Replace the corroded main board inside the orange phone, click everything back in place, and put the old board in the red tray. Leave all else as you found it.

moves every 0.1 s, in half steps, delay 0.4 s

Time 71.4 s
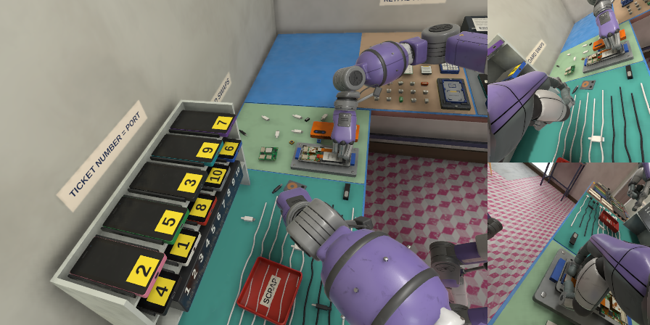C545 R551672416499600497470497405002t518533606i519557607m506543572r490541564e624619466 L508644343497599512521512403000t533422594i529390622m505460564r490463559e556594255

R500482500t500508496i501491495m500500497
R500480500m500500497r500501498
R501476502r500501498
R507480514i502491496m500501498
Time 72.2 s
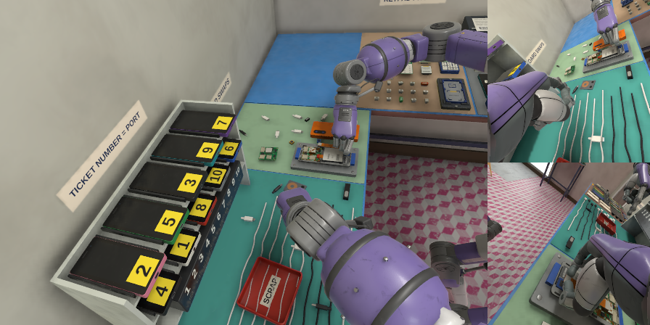C545 R551666417499600497470497405002t518533607i518557608m506543565r490542557e625618467 L508644343497599512521512403000t533422594i529390622m505460564r490463559e556594255

R548500611e555472512
R548500613
R548500611
R543502598
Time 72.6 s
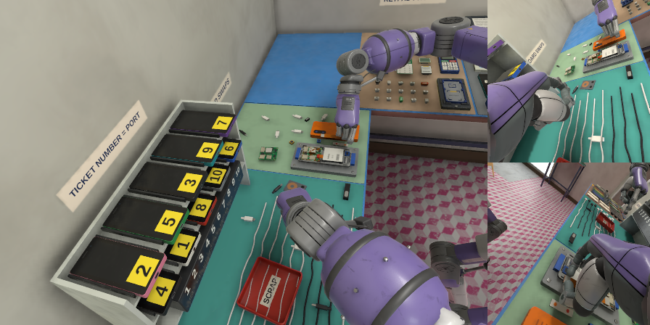C545 R556665428499600497470497405002t517533607i519557609m506544563r490542556e632616469 L508644343497599512521512403000t533422594i529390622m505460564r490463559e556594255

R537508584
R525526558
R514542534
R507554514
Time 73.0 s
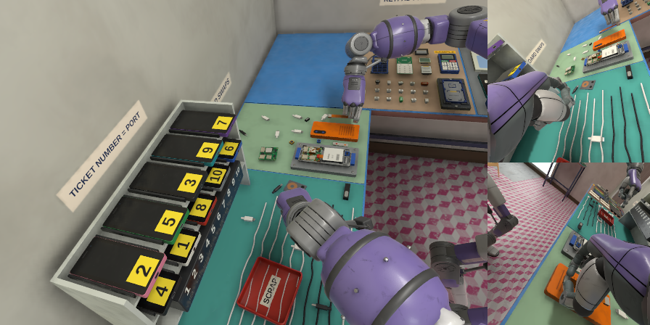C545 R566665451499600497470496405002t517533607i519557609m506544563r490542556e642611470 L508644343497599512521512403000t533422594i529390622m505460564r490463559e556594255

R501552504
R500540500
R500524500
hold
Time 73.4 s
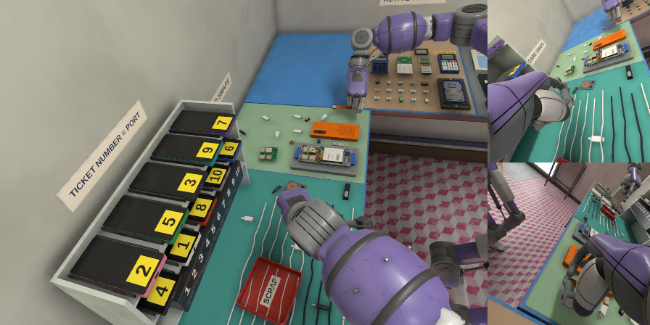C545 R572669464499600496470496405002t517533607i519557609m506544563r490542556e645611470 L508644343497599512521512403000t533422594i529390622m505460564r490463559e556594255

hold
hold
R500504500t501506497i500493496r500501500
R500502500t500502499i500498499r500501500
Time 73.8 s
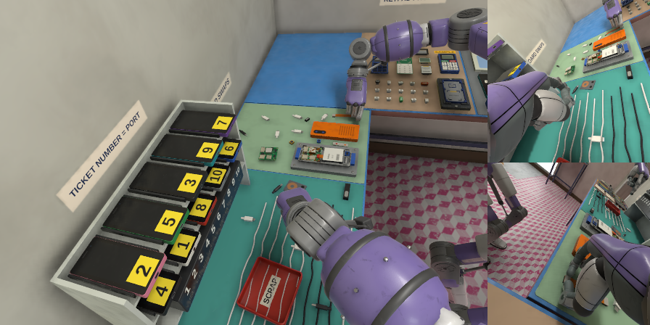C545 R572677465499600497470497405002t517534607i519557609m506544563r490542556e644614470 L508644343497599512521512403000t533422594i529390622m505460564r490463559e556594255

Rt500499500i501500500r500499500
R498500500t500498500i500501500r500499500
R499492498t500497500i500502500
R500484500t500497500i500503500
R500484500t500496500i499507500m500499504r500499504
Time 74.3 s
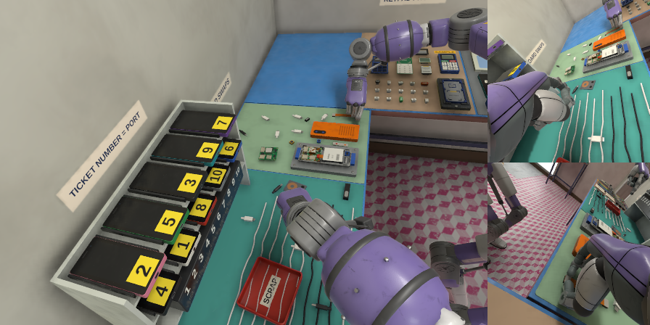C545 R572677465499600497470497405002t517534607i519557609m506544563r490543556e644614470 L508644343497599512521512403000t533422594i529390622m505460564r490463559e556594255

Rt500499500m500499507r500499505
Ri499503499m500499507r500499505
Rm500500506r500499505
R500498500t500498500i499503500r500499504
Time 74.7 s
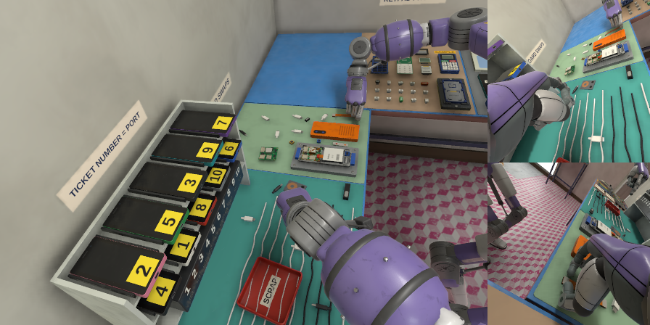C545 R572676464499600497470497405006t517531606i519559609m506544563r490542556e644613470 L508644343497599512521512403000t533422594i529390622m505460564r490463559e556594255

R500486500t499492501i498508500r500500503
R500470500t498488502i498513500m500500501r500500502
R497454495t498485506i498515506
R493448488t498490505m500500501
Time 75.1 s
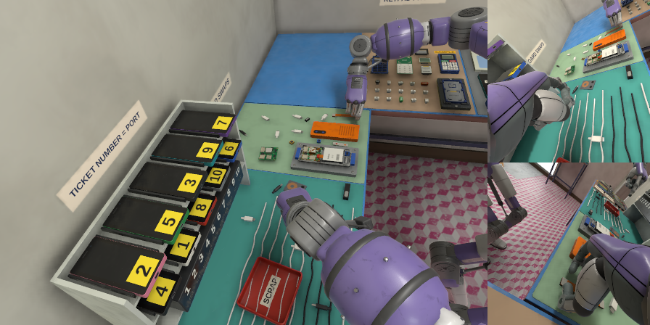C545 R572675464499600497470497405009t517529606i518564608m506543572r490540563e644613470 L508644343497599512521512403000t533422594i529390622m505460564r490463559e556594255

R483462471
R471478453t499498501
R456492429502500500500t500499500e471502499
R447498415t501500500
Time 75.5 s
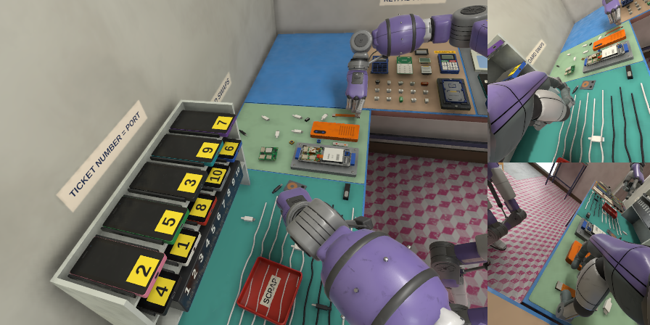C545 R572669464499600497470497405029t516517609i516578610m506543574r490540566e645611470 L508644343497599512521512403000t533422594i529390622m505460564r490463559e556594255

R442500405
R440500402500500498500
R439498400
R442500405502500500500
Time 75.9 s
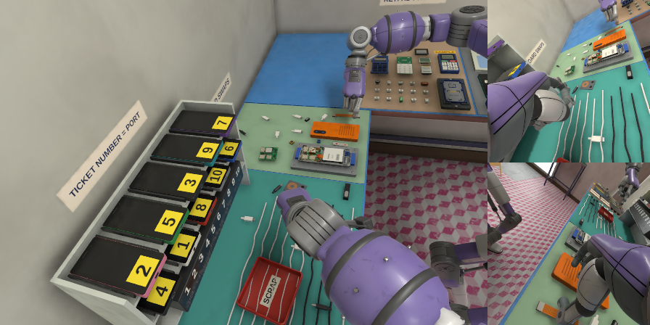C545 R566664455499600498470498405037t514511613i515583614m506543574r490540566e642611470 L508644343497599512521512403000t533422594i529390622m505460564r490463559e556594255

R446500412e436510482
R452500420
R465498444
R476500463500502500500
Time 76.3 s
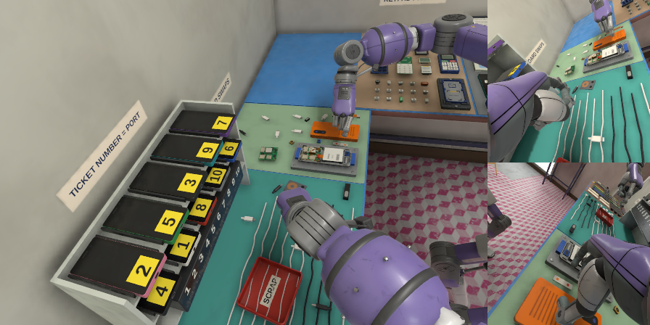C545 R554664435501600499470499405036t515512613i515583614m506543574r490540566e630615468 L508644343497599512521512403000t533422594i529390622m505460564r490463559e556594255

R488500483
hold
hold
hold
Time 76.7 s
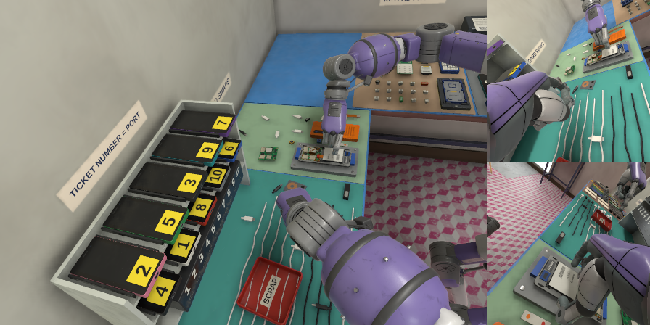C545 R544664419500600500470500405036t515512613i515583614m506543574r490540566e618617464 L508644343497599512521512403000t533422594i529390622m505460564r490463559e556594255

hold
R500514500500498500500
R500526500
R500532498
R500530498
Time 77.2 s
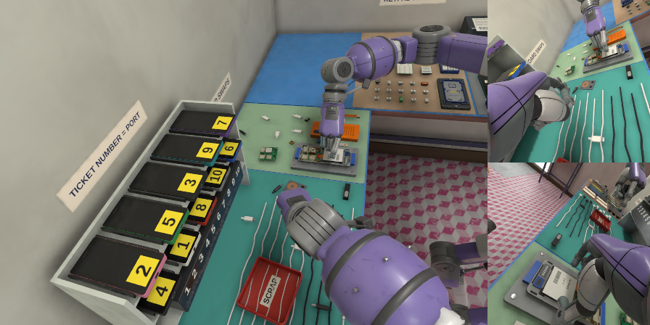C545 R542664416500600500469500405036t515512613i515583614m506543574r490540566e616618464 L508644343497599512521512403000t533422594i529390622m505460564r490463559e556594255

R500524500
R500518500
R500510500
hold
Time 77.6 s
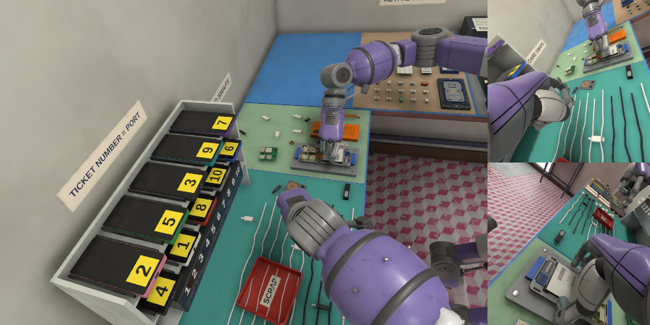C545 R542669416500600500470500405036t515512613i515583614m506543574r490540566e616619463 L508644343497599512521512403000t533422594i529390622m505460564r490463559e556594255

hold
Rt501505495i501495494
R500510500
R500508500i500497497
Rt499500502i500498502
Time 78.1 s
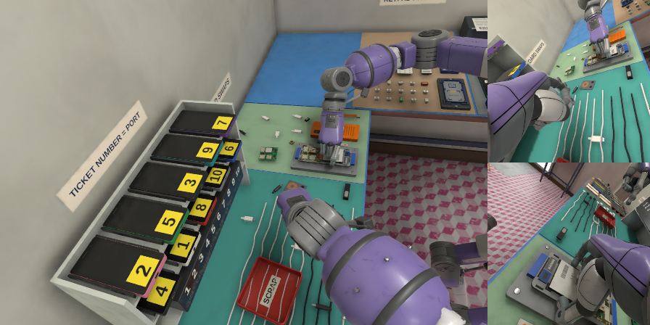C545 R542671416500600500470500405037t515511612i515583614m506543574r490540566e616621463 L508644343497599512521512403000t533422594i529390622m505460564r490463559e556594255

Rt499502503i500495502m500500498r500500498
Rm500500497r500500497
Rt500504499i501495498m500500497
Ri501495497m500500497r500501498
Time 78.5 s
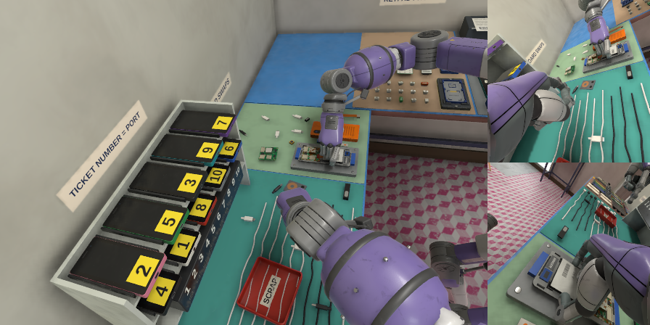C545 R542672416500600500470500405032t516515608i516581609m506543574r490540566e616621463 L508644343497599512521512403000t533422594i529390622m505460564r490463559e556594255

hold
hold
hold
Lt500502502i499500500
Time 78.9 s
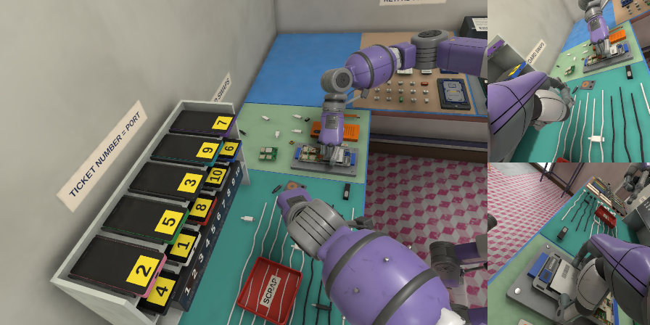C545 R542672416500600500470500405032t516514609i516579610m506543571r490540563e616621463 L508644343497599512521512403000t533422594i529390622m505460564r490463559e556594255

Lt499516516i496501501m500499502
Lt493547531i491502502m500499505r500499502
Lt489573527i490504502m501498507r500499504
Lt487565513i492504501m501499506r500498506
Lt488546498m500498505r500498505
Li498501500
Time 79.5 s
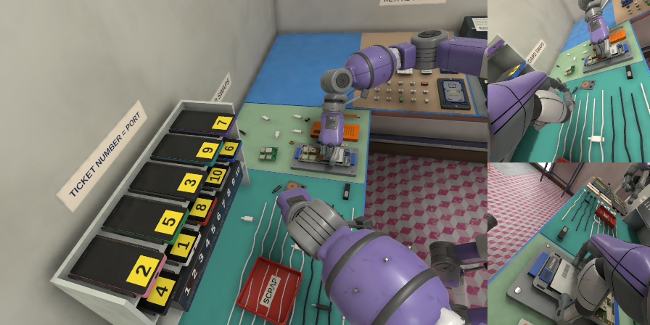C545 R542672416500600500470500405032t516514609i516579609m506543570r490541562e616621463 L508644343497599512521512403000t532431605i526390622m505459565r490463559e556594255

Li499500500
Lt499504499m500499501
hold
hold
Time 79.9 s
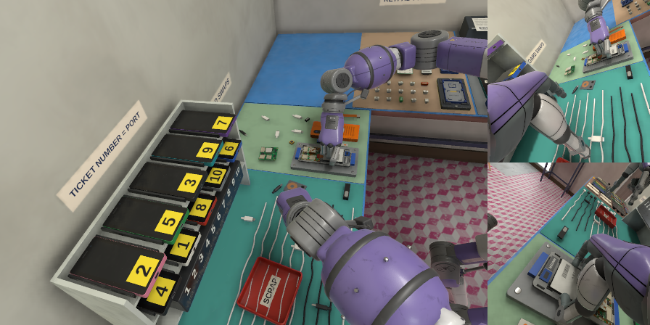C545 R542672416500600500470500405032t516514609i516579609m506543570r490541562e616621463 L508644343497599512521512403065t517506625i516395624m506458573r490460565e556594255

R500494500
R500484500
R499468498
R498458493t500504499m500500499r500500499
R490466473t500505498i501496499r500500498e483484496
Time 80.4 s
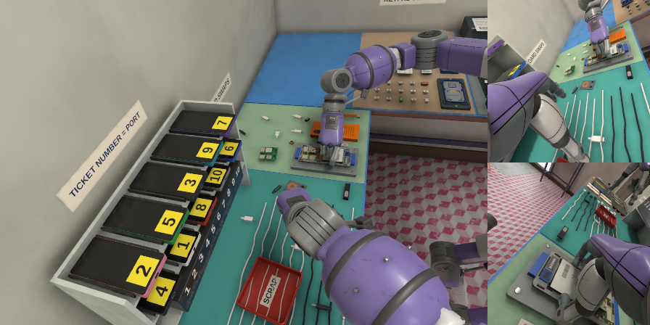C545 R542672416500600500470500405032t516514609i516579609m506543570r490541562e616621463 L508644343497599512521512403072t515513623i515394624m506456574r490460566e556594255

R482480448t500506498i501495499m500501498e468490488
R473492419t500507499m500501498r500501498e449502475
R465498400i500493499m500501498r500501498e440508466
R465500394t500508499i500492498m500500498r500501498
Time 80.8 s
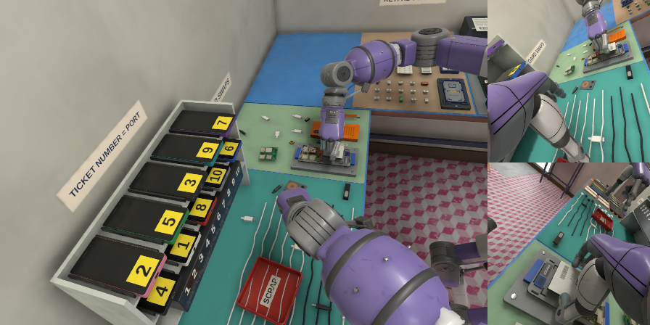C545 R542665415500600500470500405030t516515609i516578609m506543569r490541562e615619463 L508644343497599512521512403072t515512623i515394624m506456574r490460566e556594255

R468504405
R478522433t500509498i501491498m500500498r500500498
R487542460t501510497i502490497
R494554484
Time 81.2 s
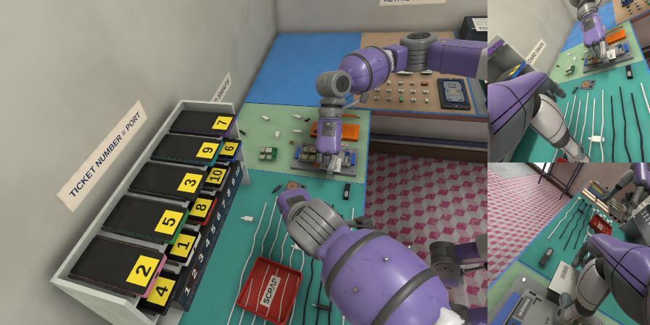C545 R536664398500600500470500405031t516515609i516578609m506545567r490542559e606619458 L508644343497599512521512403072t515512623i515394624m506456574r490460566e556594255

R497552495m500501498r500501499
R500542500
R502524500
R502510500
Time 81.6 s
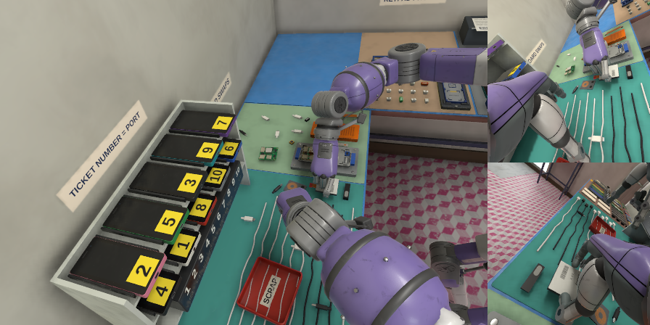C545 R532670385501600500470500405031t516516609i516578609m506544564r490542557e597622451 L508644343497599512521512403072t515512623i515394624m506456574r490460566e556594255

hold
hold
hold
hold
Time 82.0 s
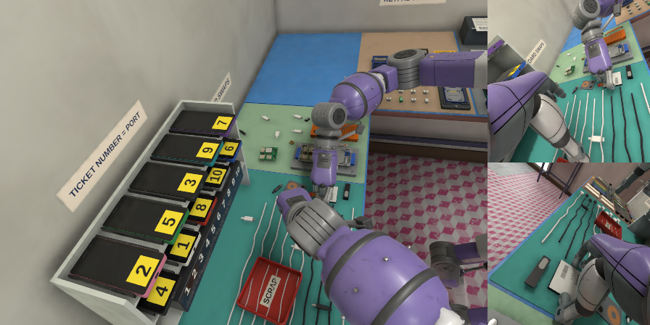C545 R532677385500600500470500405031t516515608i516578609m506545563r490543556e597626450 L508644343497599512521512403072t515512623i515394624m506456574r490460566e556594255

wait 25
Rt500507499i500493498 Lt500497501i500509502
R500500500t500502500i500498500 Lt500491502i500515502
Rt500499501i500501501e500492502 Lt500489501i500516496
R500498502t500498502i500502503 Lt500489500i500512491
R500488502t500498503i500503504 Lt500491497i500511484
R500472500t500498503i500502503 L501500502t500491492i501511487
R500446500i500501502m500499502r500499502 L504500517500494500500t500488484i501510492
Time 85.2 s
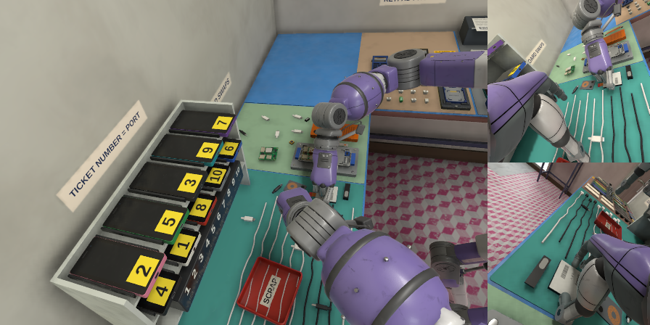C545 R532677385500600500470500405032t516515608i516578609m506545563r490543556e597626450 L508644343497599512521512403064t515509624i515404625m506456574r490460566e556594255

R501430504500502500500t499499502m500498506r500499505 L509500537498486500500t500490485i501510498
R499436518500510500500t499499501i499501500m500498507r500497506 L516500566497474497500t501489490i501505500e481462541
R497454536500518500500m500499507r500498506 L522500592497466497500t501489496i500504500e476442562
R495476569500532500500m500500505r500499504 L525500614497458497500t500498500
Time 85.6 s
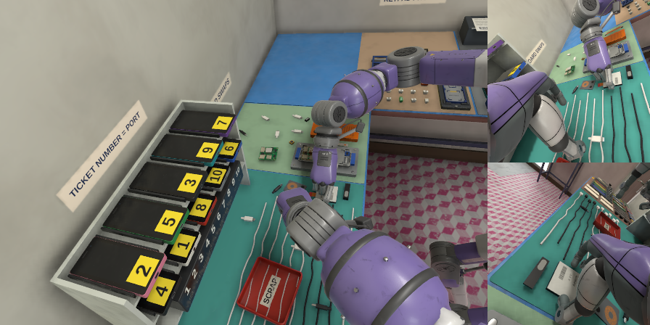C545 R532674385500600500470500405035t516513611i516581613m506545563r490543556e597624450 L508644343498599512521512403040t515494621i516422610m506456574r490460566e556594255

R494490596500544500500m500501504r500500503 L527500622497454497500t500500499i501505499m500500498r500500499
R493500616500552500500e567482546 L530500625497452497500t500499500i500501500m501500500r500500501
R491500624500556500500m500500501 L529498623497452497500t501497500m500500501r500500501
R491500628500558500500 L527498622497452497500t501495500e491478642
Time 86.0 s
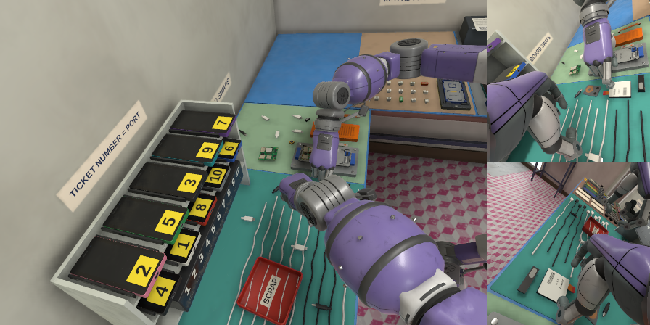C545 R531662389500600500464500407036t515512613i515582614m506543570r490540563e598619453 L511644356497600509537510408021t516479606i517431608m506456574r490460566e553587263

R493502626500558500500 L527500622497454495500t500499499i500501499e502488649
R492502628500560500500 L528500625497452497500t500497499i501504499m500500498r500500498e516494657
R492500628500560500500 L529500623497452497500t500499500i500499500m501500500r500500499
R491500628500560500500 L527500614499458498500m500500501r499500500e529534637
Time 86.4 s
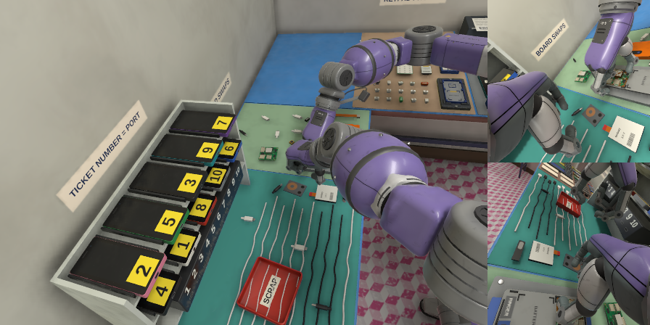C545 R530660411500600500433500425036t515512613i515582613m506544574r490540566e611615462 L517644381497600505565506424018t516477606i517433608m506456574r490460566e547576289

R491500628502560500500 L524504601499464498500m500500501r500500501e528558618
R491500617502554500500 L516522568498472500500e521566582
R493500610502550500500 L512542544498482500500e513568553
R496500581500538500500 L505566520500492500500e500578525
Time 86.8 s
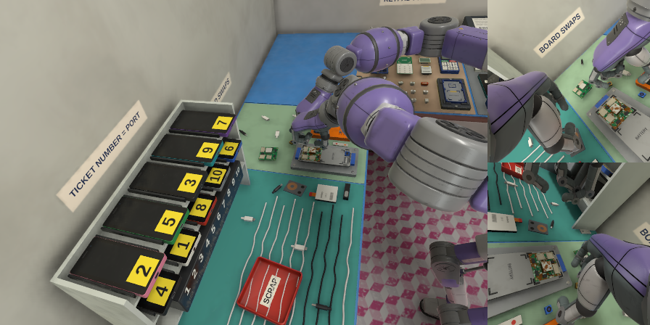C545 R528661438500600499409500460036t515512613i515582613m506543574r490540566e621613466 L522644406499600501586502450014t517474606i518435607m506456573r490460565e550575320

R495500552502526500500 L500580506e492584506
R496502524 L498572500e492576498
R499502506500504498500 L499550498e495556495
L500524500e499530498
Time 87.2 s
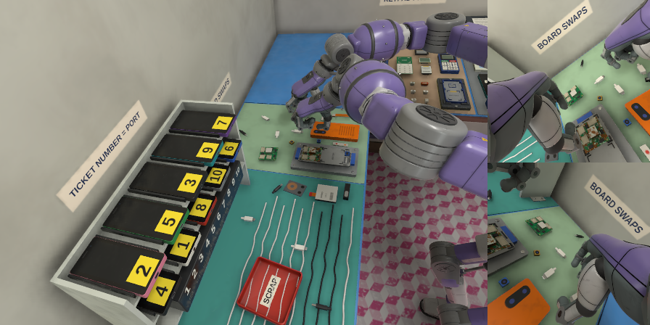C545 R527661463500600499400500499036t515512613i515582613m506543574r490540566e625612468 L526649422500600500595500469015t517474606i517432607m506456574r490460566e555588339

hold
hold
hold
hold
